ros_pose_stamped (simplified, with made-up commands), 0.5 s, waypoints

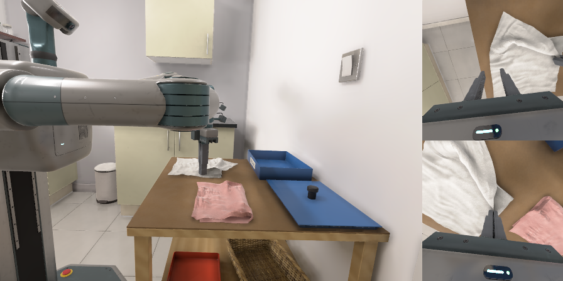R 541 87 18, 0 0 -100, 46 -89 0, 2. L 539 303 56, 1 0 -100, 0 -100 0, 44. Base. Camera 553 -689 278, 2 98 -18, 100 -1 4
right_pose: {position: {x: 0.5407, y: 0.0872, z: 0.0184}, orientation: {x: 0.971, y: 0.239, z: 0.000, w: 0.000}}
right_gripper: {position: 0.0017}
left_pose: {position: {x: 0.5387, y: 0.3027, z: 0.0558}, orientation: {x: 1.000, y: -0.002, z: 0.003, w: 0.001}}
left_gripper: {position: 0.0440}
base: {forward: 0.0000, left: 0.0000, turn_left: 0.000}

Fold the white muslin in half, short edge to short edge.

right_pose: {position: {x: 0.5916, y: 0.0839, z: 0.0598}, orientation: {x: 0.957, y: 0.290, z: -0.002, w: 0.001}}
right_gripper: {position: 0.0000}
base: {forward: -0.0002, left: 0.0000, turn_left: 0.000}
